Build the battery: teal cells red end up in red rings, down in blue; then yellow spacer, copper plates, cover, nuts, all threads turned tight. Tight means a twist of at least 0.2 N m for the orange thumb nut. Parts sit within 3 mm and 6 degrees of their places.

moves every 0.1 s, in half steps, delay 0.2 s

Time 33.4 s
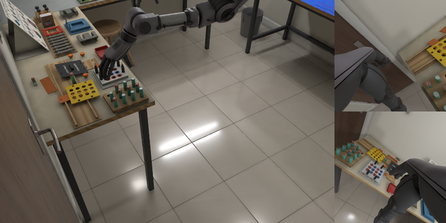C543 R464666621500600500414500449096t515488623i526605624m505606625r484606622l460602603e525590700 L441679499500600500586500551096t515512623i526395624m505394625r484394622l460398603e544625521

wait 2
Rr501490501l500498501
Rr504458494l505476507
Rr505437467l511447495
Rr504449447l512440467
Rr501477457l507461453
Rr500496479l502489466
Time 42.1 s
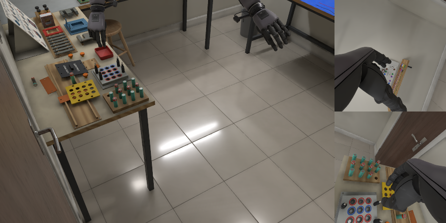C543 R412689569500600500502500400028t515525625i522568625m505568625r489540567l473537559e398606666 L596661513553578466502539592096t515512623i526395624m505394625r484394622l460398603e597641630

R411500484500490500500
R405500483500492500500
R402500483500492500500
R402500483500490500500
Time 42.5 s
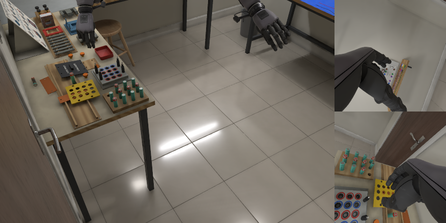C543 R398689567500600500506500400028t515526625i522568625m505568625r489540567l473537559e385594656 L596661513553578466502539592096t515512623i526395624m505394625r484394622l460398603e597641630

R405502483498490501500e488494467
R415506483498492501500
R438526491500492500500
R462546496502492499500
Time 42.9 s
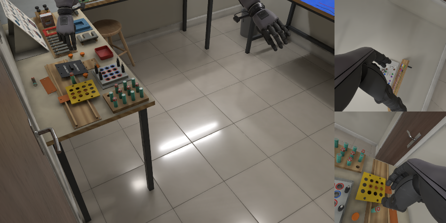C543 R377689563500600499514499401028t515526625i522568625m505568625r489540567l473537559e377586645 L596661513553578466502539592096t515512623i526395624m505394625r484394622l460398603e597641630

R486560501502494499500
R497562500500494500500
R500566500498494501500
R500566500500492503500
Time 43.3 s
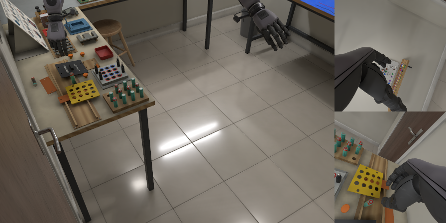C543 R368700562501600500519500402028t515526625i522568625m505568625r489540567l473537559e387607643 L596661513553578466502539592096t515512623i526395624m505394625r484394622l460398603e597641630

R500566500501494502500
R499562498500494500500
R500546500500496500500
R500530500501496502500
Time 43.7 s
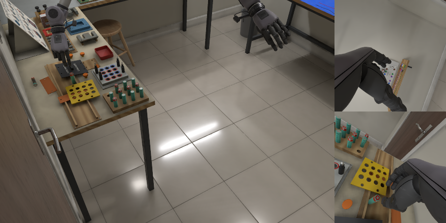C543 R368713562500600500524500403028t515526625i522568625m505568625r489540567l473537559e394618638 L596661513553578466502539592096t515512623i526395624m505394625r484394622l460398603e597641630

R500514500
R500504500500500500500
R498500501
hold
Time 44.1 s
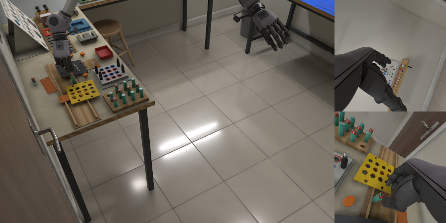C543 R368720561500600500527500404028t515526625i522568625m505568625r489540567l473537559e399624631 L596661513553578466502539592096t515512623i526395624m505394625r484394622l460398603e597641630

R500502500
R500510500
R500520500
R500530500
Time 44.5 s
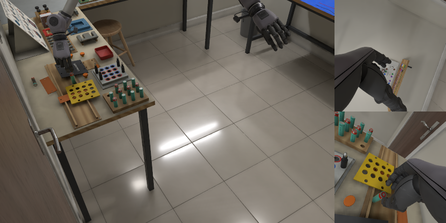C543 R368721562500600500527500404028t515526625i522568625m505568625r489540567l473537559e399625631 L596661513553578466502539592096t515512623i526395624m505394625r484394622l460398603e597641630

R499534498
R499530498
R500522500
R501512502
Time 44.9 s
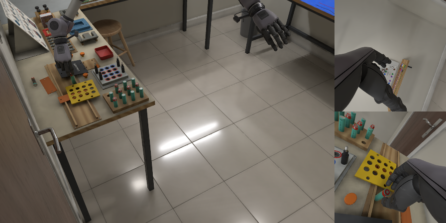C543 R368727562500600500527500404028t515526625i522568625m505568625r489540567l473537559e404628622 L596661513553578466502539592096t515512623i526395624m505394625r484394622l460398603e597641630

R500504500
hold
hold
R500500500t500503500m500499500
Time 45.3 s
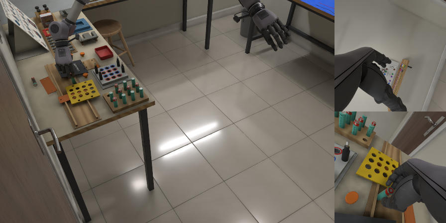C543 R368729562500600500527500404028t515526625i522568625m505568625r489540567l473537559e404629620 L596661513553578466502539592096t515512623i526395624m505394625r484394622l460398603e597641630

Rt500506500i500496500m500495500
hold
Rt500505500i500496500m500495500
Rt500505500i500496500m500495500
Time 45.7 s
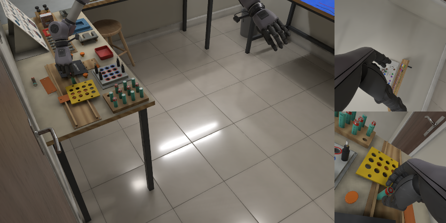C543 R368729562500600500527500404020t515530625i522565625m505564625r489540567l473537559e404629620 L596661513553578466502539592096t515512623i526395624m505394625r484394622l460398603e597641630

Rt500505500i500496500m500495500
Rt500505500i500496500m500498500
Rt500502499i500500501
Rt500509497i500497499m500496498r500500499
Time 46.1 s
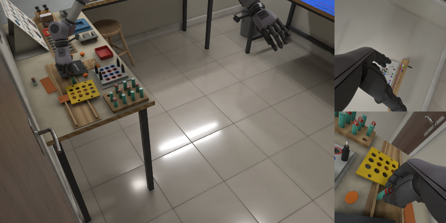C543 R368729562500600500527500404013t515533625i522562625m505560626r489540567l473537559e404629620 L596661513553578466502539592096t515512623i526395624m505394625r484394622l460398603e597641630

Rt501516494i499493497m500492496r500500497l500500498
R500498500t502521492i499490496m500489495
R500490500r500500497l500500497
R500476500r500500497
R498460501500496500500r500500497l500500498
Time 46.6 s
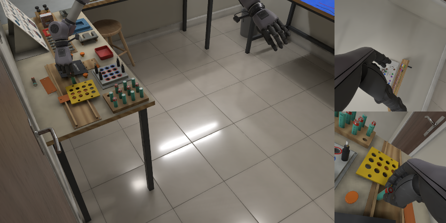C543 R368729562500600500526500404010t515536624i522561625m505560625r489540564l473537557e404629622 L596661513553578466502539592096t515512623i526395624m505394625r484394622l460398603e597641630

R498444501500488500500r500500497l500500498
R503428500500478500500
R510422503500470500500r500501497l500501498
R530434513499466498500
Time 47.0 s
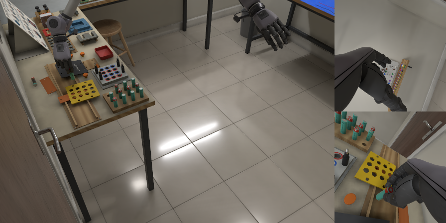C543 R368719562500600500532500405010t515536624i522561625m505560625r489540560l473537555e397622632 L596661513553578466502539592096t515512623i526395624m505394625r484394622l460398603e597641630

R553452525499462498500
R576476536502460499500t502518493r500501498l500501498
R587492537502462499500
R591500539499464498500
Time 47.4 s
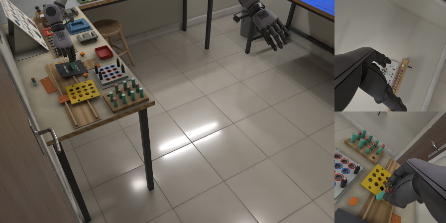C543 R374707565499600500553500415010t515536624i522561625m505560625r488541558l473538553e390613639 L596661513553578466502539592096t515512623i526395624m505394625r484394622l460398603e597641630

R594502543499464498500
R582510536500464497500r500501499l500501499
R564524530500466497500
R543542518500468500500
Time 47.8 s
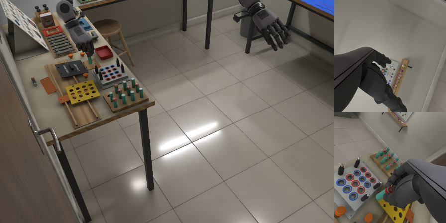C543 R396706574499600500577500436010t515536624i522561625m505560625r488542556l473539551e391610648 L596661513553578466502539592096t515512623i526395624m505394625r484394622l460398603e597641630

R520554507500472500500
R506546501502480499500
R503530500502488499500
R500514500
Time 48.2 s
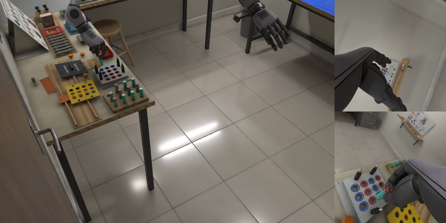C543 R404715578500600500589500455010t515536624i522561625m505560625r488543555l472540550e398620644 L596661513553578466502539592096t515512623i526395624m505394625r484394622l460398603e597641630

hold
hold
hold
R497512500
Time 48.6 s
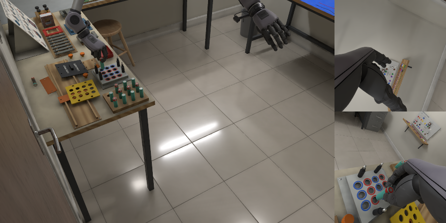C543 R404718578500600500591500458010t515536624i522561625m505560625r488543555l472540550e399622643 L596661513553578466502539592096t515512623i526395624m505394625r484394622l460398603e597641630

R496524498
R500528497
R500526497
R500524500
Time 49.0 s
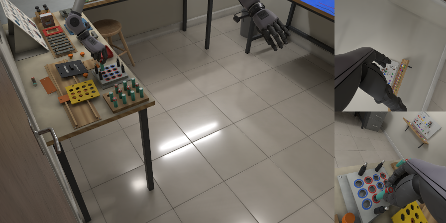C543 R404721577500600500591500458010t515536624i522561625m505560625r488543555l472540550e401623641 L596661513553578466502539592096t515512623i526395624m505394625r484394622l460398603e597641630

R498518501
R500510500
hold
hold
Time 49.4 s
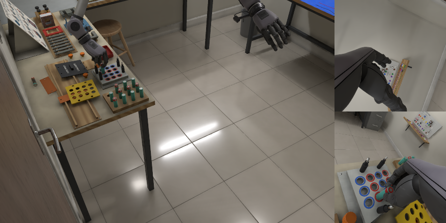C543 R404726577500600500591500458010t515536624i522561625m505560625r488543555l472540550e404627638 L596661513553578466502539592096t515512623i526395624m505394625r484394622l460398603e597641630

hold
R498506501
R498512501
R500514500
R500512497
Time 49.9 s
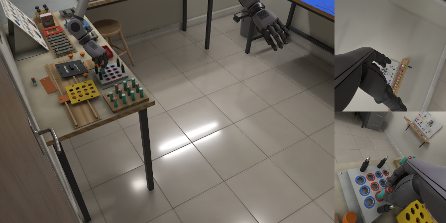C543 R404727577500600500591500458010t515536624i522561625m505560625r488543555l472540550e404627638 L596661513553578466502539592096t515512623i526395624m505394625r484394622l460398603e597641630

hold
R500502500
hold
hold
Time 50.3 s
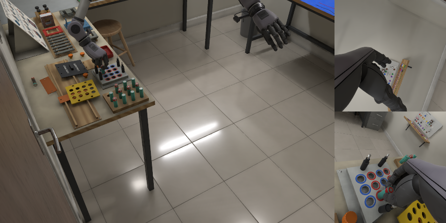C543 R404729577500600500591500458010t515536624i522561625m505560625r488543555l472540550e406629636 L596661513553578466502539592096t515512623i526395624m505394625r484394622l460398603e597641630

Rt502513496i499493498m500492497
Rt500505499i500497499m500497499
Rt500499500i500501500m500501500
hold
Ri500501500m500501500
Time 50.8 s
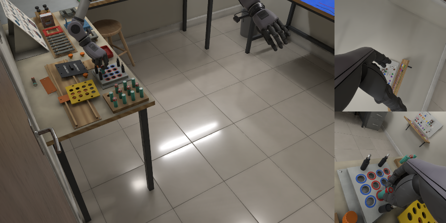C543 R404729577500600500591500458011t515535624i522561625m505560625r488543555l472540550e406629636 L596661513553578466502539592096t515512623i526395624m505394625r484394622l460398603e597641630

Rt500500499i500501500m500501500
Rt500498500i500503500m500503500
Rt500497500i500503500m500503500
hold
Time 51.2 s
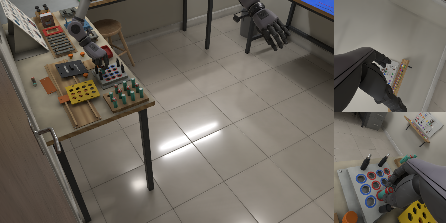C543 R404729577500600500591500458015t515533624i522564625m505562625r488543555l472540550e406629636 L596661513553578466502539592096t515512623i526395624m505394625r484394622l460398603e597641630

Rt500498500i500499500r500499502l500499501
R500498500t500498500i500499500r500499505l500499504
R500488500r500497506l500499504
R500474500r500498507l500499505
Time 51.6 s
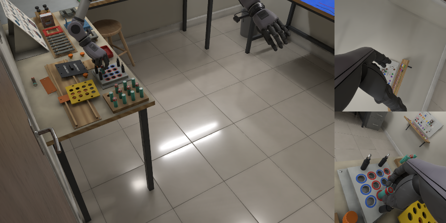C543 R404729577500600500591500458020t515530624i522565625m505565625r488542556l472539551e406629636 L596661513553578466502539592096t515512623i526395624m505394625r484394622l460398603e597641630

R498454501500498500500r500499505l500499505
R502442496500496500500r500500504l500499504
R518450484500492500500
R540466470499492498500l500500501
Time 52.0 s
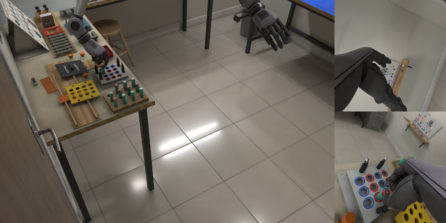C543 R404723577500600500591500459021t515529624i522565625m505565625r489540564l473538557e402625640 L596661513553578466502539592096t515512623i526395624m505394625r484394622l460398603e597641630

R563482454499490498500l500500501
R579494442500490500500
R584500435500490500500
R587500433502490499500
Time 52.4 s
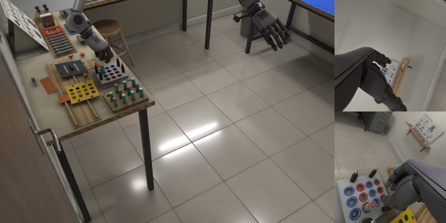C543 R414715569500600500594500466021t515529624i522565625m505565625r489540566l473538559e403626638 L596661513553578466502539592096t515512623i526395624m505394625r484394622l460398603e597641630

R584500435502490499500
R584500435500488500500
R584500435500490500500
R582500436499490498500
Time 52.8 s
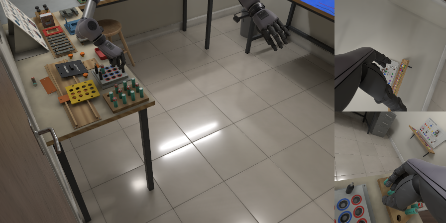C543 R431715557500600500596500472021t515529624i522565625m505565625r489540566l473538560e411633630 L596661513553578466502539592096t515512623i526395624m505394625r484394622l460398603e597641630

R574504442499490498500
R558512457500492500500
R535520474500494500500
R514524489500496500500
